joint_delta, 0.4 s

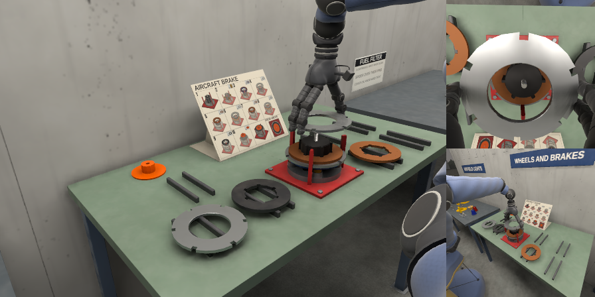R joints 28 144 -28 120 -71 45 45, 331 -688 170, 2 1 -100, 55 84 2, 152, tips 0 -99 172, 15 93 173, -15 93 173. Torso joints 304. Base. Camera 244 291 513, 34 -85 -41, -94 -35 -4

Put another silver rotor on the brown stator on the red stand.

R521454506523479461500499t500537511i500473507m500473507 B500500500
